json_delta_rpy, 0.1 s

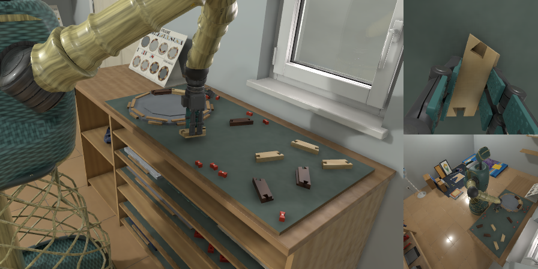R 585 -161 62, 0 0 -100, -24 -97 0, 33. Base. Camera -25 -1106 625, 50 73 -46, 84 -54 5

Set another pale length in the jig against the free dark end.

{"arm": {"position": {"x": 0.1, "y": 18.8, "z": 7.7}, "rotation": {"roll": 0.1, "pitch": 0.0, "yaw": 1.5}, "grip": 0.01}}
